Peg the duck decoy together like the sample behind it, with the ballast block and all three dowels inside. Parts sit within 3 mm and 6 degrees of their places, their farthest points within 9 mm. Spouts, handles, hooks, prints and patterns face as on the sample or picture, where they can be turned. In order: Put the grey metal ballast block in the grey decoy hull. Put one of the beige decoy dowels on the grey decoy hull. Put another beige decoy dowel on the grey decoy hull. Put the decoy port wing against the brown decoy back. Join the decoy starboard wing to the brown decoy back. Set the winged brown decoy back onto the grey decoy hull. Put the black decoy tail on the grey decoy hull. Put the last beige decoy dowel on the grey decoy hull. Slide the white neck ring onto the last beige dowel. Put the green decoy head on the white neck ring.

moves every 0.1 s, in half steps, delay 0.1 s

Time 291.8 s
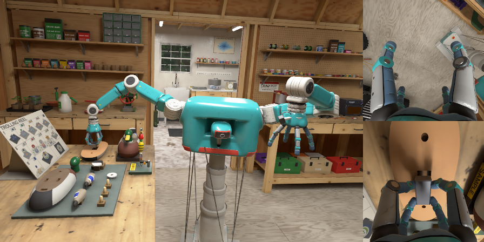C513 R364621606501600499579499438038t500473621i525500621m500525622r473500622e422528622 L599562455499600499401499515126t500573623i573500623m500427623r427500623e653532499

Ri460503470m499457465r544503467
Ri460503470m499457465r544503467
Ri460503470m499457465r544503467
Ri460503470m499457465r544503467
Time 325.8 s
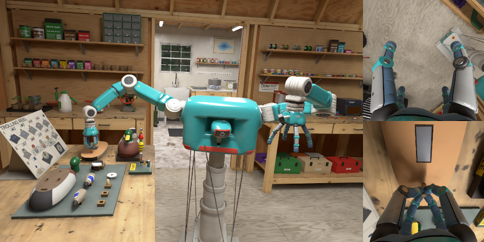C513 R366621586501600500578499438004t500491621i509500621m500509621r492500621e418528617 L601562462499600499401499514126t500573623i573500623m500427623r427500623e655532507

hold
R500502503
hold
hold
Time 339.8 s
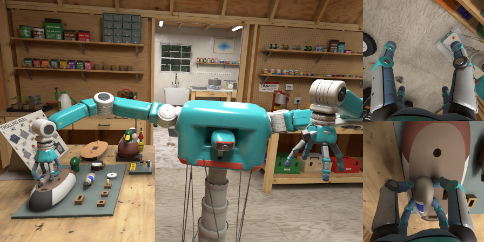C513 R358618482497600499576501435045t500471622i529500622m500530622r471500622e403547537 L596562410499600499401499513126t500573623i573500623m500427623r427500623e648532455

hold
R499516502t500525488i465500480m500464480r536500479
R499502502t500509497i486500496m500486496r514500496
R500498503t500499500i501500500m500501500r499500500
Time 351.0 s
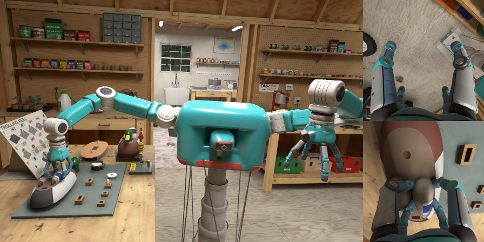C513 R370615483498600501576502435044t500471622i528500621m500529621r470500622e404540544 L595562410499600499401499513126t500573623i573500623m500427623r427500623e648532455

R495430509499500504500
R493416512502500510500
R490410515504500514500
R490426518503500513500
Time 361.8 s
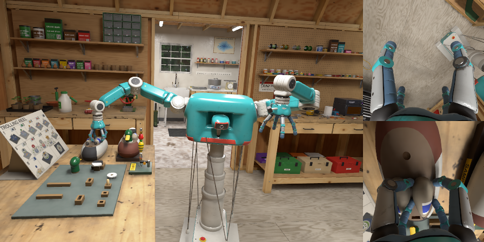C513 R370615605499600500576500435053t500467622i533500622m500534622r466500622e420532650 L606562503499600499401499515126t500573623i573500623m500427623r427500623e660532548

hold
R499480502
R499462502t500502500i498500500m500498500r500500501
R500458500t500501500i501500500m500499500
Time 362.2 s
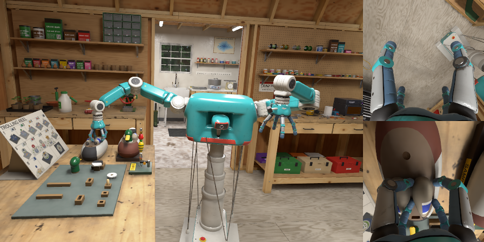C513 R370614605499600500576500435053t500467622i533500622m500534622r465500622e421532650 L606562503499600499401499515126t500573623i573500623m500427623r427500623e660532548

R501468498t500501501i498500501m500498501r502500501
R500482497t500502501i498500501m500497501r504500500
R498490496t500506501i493500501m500493501r508500500
R499494494501500498500t500502500i495500499m500495499r506500499
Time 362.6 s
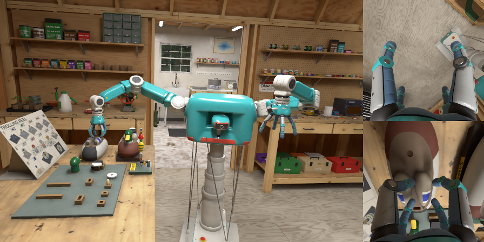C513 R370607605499600500576500435049t500469623i531500623m500531623r467500623e421530651 L606562503499600499401499515126t500573623i573500623m500427623r427500623e660532548

R501494493t500512496i481500493m500481493r520500493
R502494494t500505500i495500500m500495500r505500500
R501494496t500509501i492500502m500492502r508500502
R501494496t500507502i495500503m500495503r505500503
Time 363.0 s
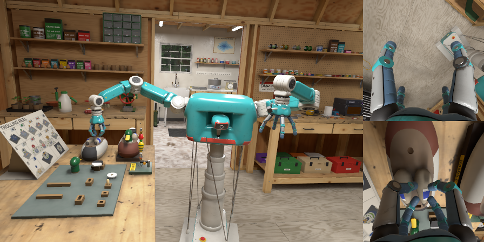C513 R370606603500600500576500435028t500478621i519500620m500519620r480500620e421531650 L606562503499600499401499515126t500573623i573500623m500427623r427500623e660532548

R499496494t500503501i498500501m500498501r502500501
R499496494t500504500i495500500m500495500r505500500
R501494496t500504500i496500500m500495500r505500500
hold
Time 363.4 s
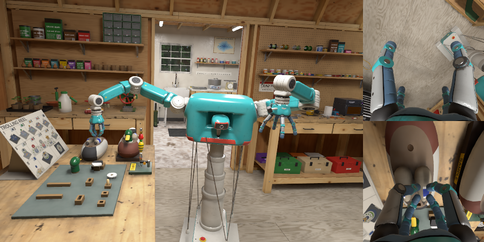C513 R370606602500600500576500435019t500484623i516500623m500516623r483500623e421532649 L606562503499600499401499515126t500573623i573500623m500427623r427500623e660532548

Rt500504500i495500500m500495500r505500500
R499498502t500504500i495500500m500495500r505500500
Rt500504500i495500500m500495500r505500500
Rt500505500i495500500m500495500r505500500
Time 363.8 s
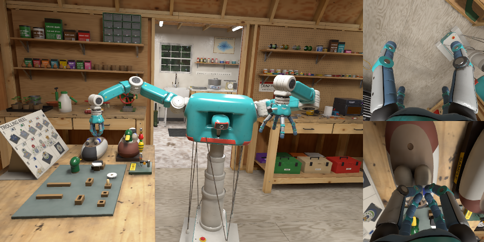C513 R370606602500600500576500435008t500489623i511500623m500510623r489500623e421532649 L606562503499600499401499515126t500573623i573500623m500427623r427500623e660532548

R502500501t500505500i495500500m500494500r506500500
R502510501t500505500i494500500m500494500r506500500
R499518502t500505500
R499520502t500505497i491500495m500491495r509500495
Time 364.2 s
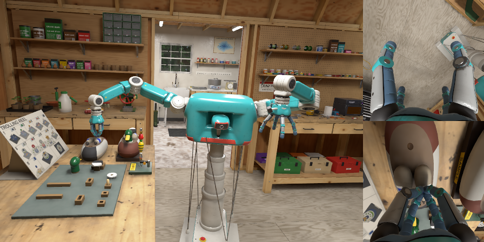C513 R370607602500600500576500435002t500492624i508500625m500508625r492500625e420532649 L606562503499600499401499515126t500573623i573500623m500427623r427500623e660532548

R502520501t500507497i490500495m500490495r510500495
R502528501m500490495r510500495
R500534500t500509495i486500493m500486492r514500492
R497542500t500522485i469500476m500469476r532500476
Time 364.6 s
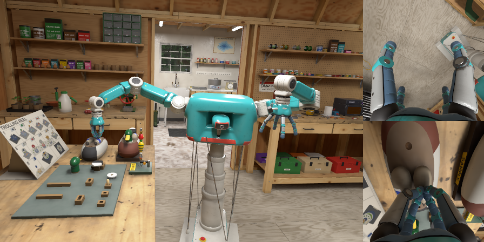C513 R371609602499600500576500435000t500494624i507500625m500506625r493500625e420532649 L607562503499600499401499515126t500573623i573500623m500427623r427500623e660532548

R497548500t500531473i458500456m500458455r542500455
Rt500533469i456500449m500457448r544500448
Rm500458449
Ri457500451r543500450
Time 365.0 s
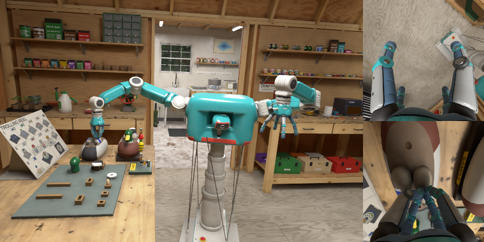C513 R370609601499600499575500434000t500496623i506500623m500505624r494500624e420533648 L607563504498600499401499515126t500573623i573500623m500427623r427500623e660532548

hold
R499540502t500531471
R499526502
R499510502
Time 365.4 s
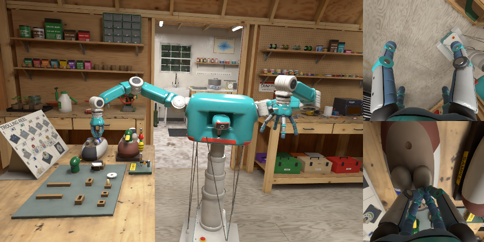C513 R370609601499600499575500434000t500496622i506500623m500504624r494500624e420533649 L607563504499600499401499515126t500573623i573500623m500427623r427500623e660532548

R499494502
R504478498t500530473i458500454m500459453r542500453
R516468487497498500500t500521484i468500473m500469472r532500472
R526468478t500502496i492500493m500493493r508500493
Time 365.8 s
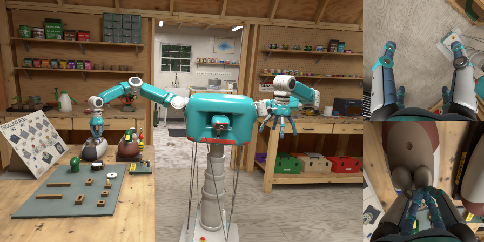C513 R371607601500600500576500435000t500496623i506500624m500504624r494500624e421531649 L606562503499600499401499515126t500573623i573500623m500427623r427500623e660532548

R529476475496498499500t500490500i508500499m500509499r492500499
R529482475493498499500t500494500i505500499m500506499r495500499
R529486475491498498500t500487501i512500500m500513500r488500500
R529488475491498498500t500494501i507500501m500507501r493500501
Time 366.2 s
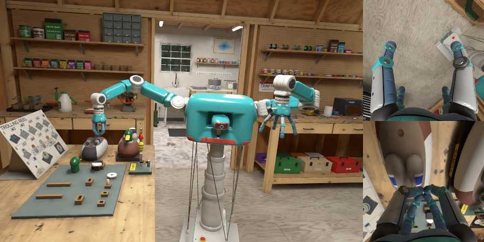C513 R377602595500600496577497436008t500489622i511500622m500510622r489500623e422529651 L606562503499600499401499515126t500573623i573500623m500427623r427500623e660532548

R528492476491500498500t500488501i513500501m500513501r487500501
R523494482493500499500
R512496492t500493500m500508500
hold
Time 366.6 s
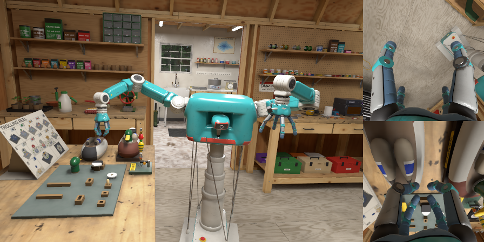C513 R382601590502600491577493437030t500478624i522500623m500521623r478500623e423528652 L606562503499600499401499515126t500573623i573500623m500427623r427500623e660532548

hold
hold
B502500500
B512500501
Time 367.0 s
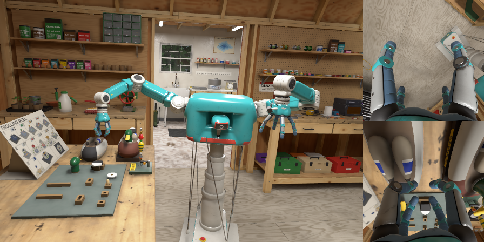C513 R382601590502600491577493437037t500475623i525500624m500525623r475500624e423528652 L606562503499600499401499515126t500573623i573500623m500427623r427500623e660532548

B527500502
B541500504
B550500505
B554501506
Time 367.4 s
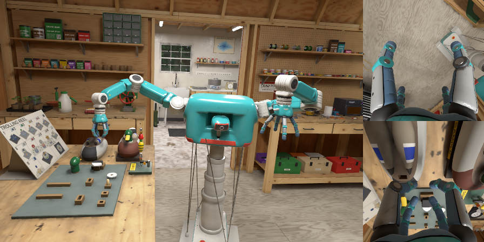C513 R381601576502600491577493437037t500475623i525500624m500525623r475500624e420528635 L605562490499600499401499514126t500573623i573500623m500427623r427500623e658532532

B553501506
B547501503
B536501500
B521501499
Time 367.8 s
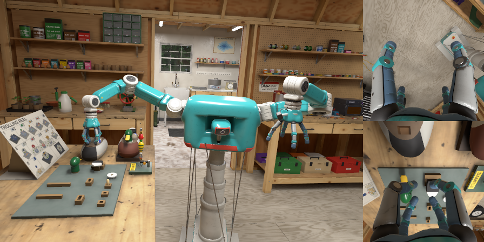C513 R379601554502600491579493438037t500475623i525500624m500525623r475500624e418528617 L604563471499600499401499513126t500573623i573500623m500427623r427500623e657532518

hold
hold
hold
hold
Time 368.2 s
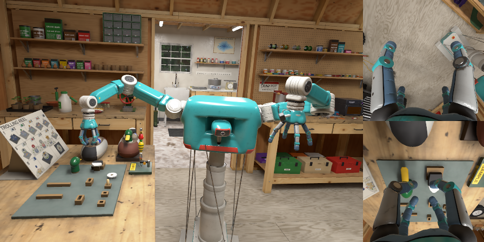C513 R378601549502600491579493439037t500475623i525500624m500525623r475500624e417528611 L604562467499600499401499512126t500573623i573500623m500427623r427500623e657532513

hold
hold
hold
hold
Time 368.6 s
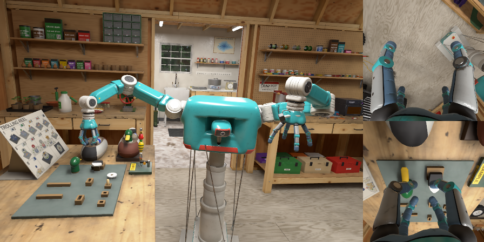C513 R378601550502600491578493438037t500475623i525500624m500525623r475500624e417528612 L603562467499600499401499513126t500573623i573500623m500427623r427500623e656532512

hold
hold
R514504493497500500500t500496500i504500500m500504500r496500500 B500500500
R528512485496500499500
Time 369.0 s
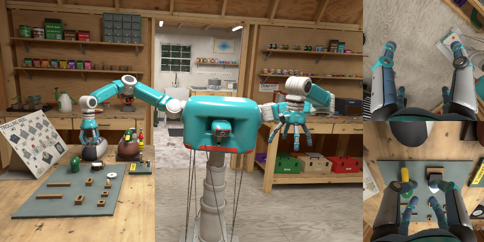C513 R378601549502600491578493438037t500475623i525500624m500525623r475500624e417528612 L603562467499600499401499513126t500573623i573500623m500427623r427500623e656532512

R536520478494500501500t500491500i509500500m500509500r491500500
R538526477493500499500t500497500i504500500m500503500r497500500
R534532479491500498500t500491500i510500500m500510500r490500500
R530536483493500499500t500497500i504500500m500503500r496500500
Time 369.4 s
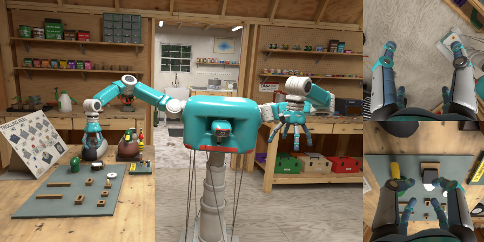C513 R386606544502599486578490439050t500468623i532500624m500532623r469500624e417528611 L603562467499600499401499513126t500573623i573500623m500427623r427500623e656532512

R522536490494500501500t500490500i511500500m500511500r489500500
R512530495494500501500t500492500
R505518497r493500499
R503508500i503500499
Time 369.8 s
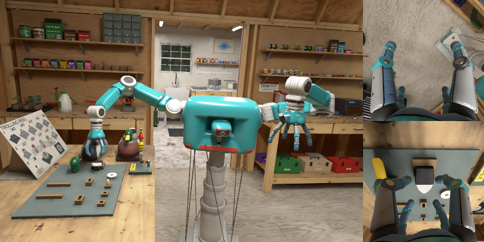C513 R390614542502598482578487439070t500458623i542500624m500541623r459500624e416529611 L603562467499600499401499513126t500573623i573500623m500427623r427500623e656532512

hold
Rr499500500
hold
hold
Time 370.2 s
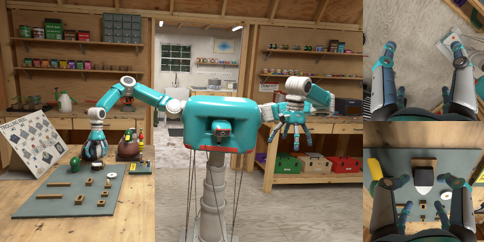C513 R390615542502598481579487439073t500456623i543500623m500543623r456500623e416529610 L603562467499600499401499513126t500573623i573500623m500427623r427500623e656532512

hold
hold
hold
hold
